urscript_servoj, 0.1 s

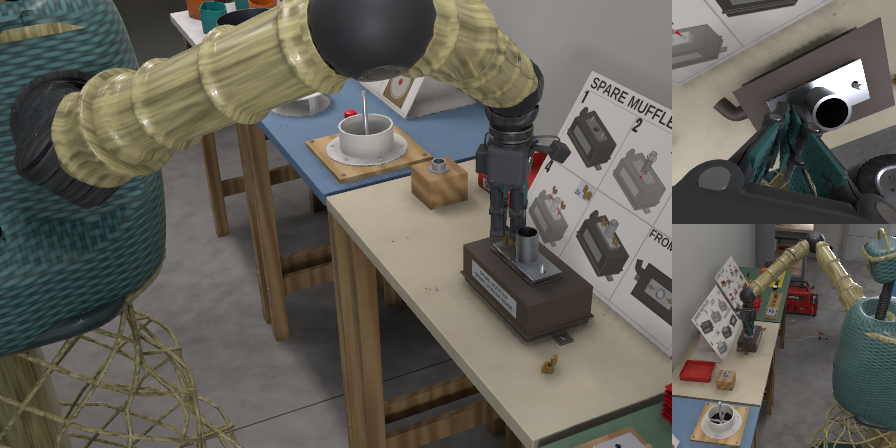R joints 135 49 31 114 -71 -60 -93, 666 -330 117, 0 0 -100, -67 -74 0, 3. Torso joints 661. Base. Camera 44 -1319 812, 28 82 -50, 93 -37 -7
servoj([2.3540, 0.8597, 0.5357, 1.9935, -1.2429, -1.0521, -1.6222])
rq_move(249)
set_torso([0.661])
set_base([0.000, 0.000, 0.0000])

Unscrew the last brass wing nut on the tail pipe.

servoj([2.3229, 0.8910, 0.5792, 1.9937, -1.2732, -1.0814, -2.0771])
rq_move(255)
